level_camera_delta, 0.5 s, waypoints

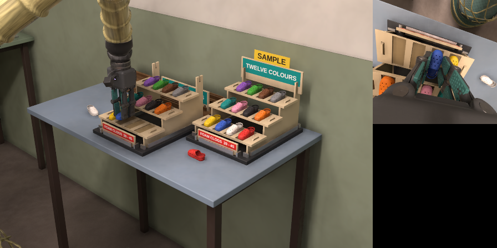R -212 699 1587, 0 100 0, -72 0 69, 26. Base. Camera 793, -1 43 90, 100 2 0

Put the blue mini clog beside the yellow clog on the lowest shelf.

R504514504500496500497 B500500500
